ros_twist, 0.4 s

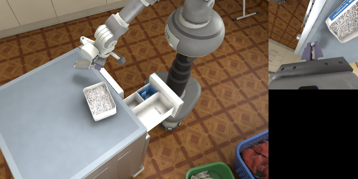R 607 115 218, 17 -22 -96, 60 79 -8, 14. Camera 719 739 1021, -22 -47 -85, -92 39 2

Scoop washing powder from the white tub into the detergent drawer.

twist: {linear: {x: -0.065, y: 0.211, z: 0.120}, angular: {x: 0.82, y: 0.32, z: 0.43}}
gripper: {position: 0.000}
